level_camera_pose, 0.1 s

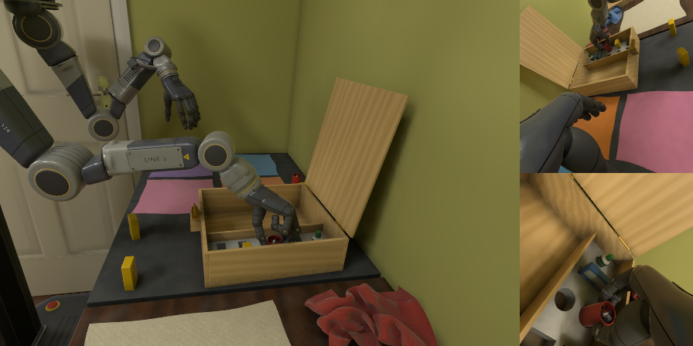R 53 393 528, 8 97 -22, 98 -3 22, 25, tips 14 25 125, 24 65 126, 6 65 125, -10 42 56, -22 41 51. L -253 246 938, 0 100 0, -72 0 70, 96, tips 15 12 123, 21 -106 124, 4 -106 125, -13 -107 122, -28 -104 102. Base. Camera 469, 2 40 92, 100 -5 0
R513598382508597478598497522025t500500500i500500500m500500500r500500500l500500500 L437562485500600500428500570096t500500500i500500500m500500500r500500500l500500500 B500500500

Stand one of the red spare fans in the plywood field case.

R513598382508597478598497522010t501512497i499492498m500496498l501499501
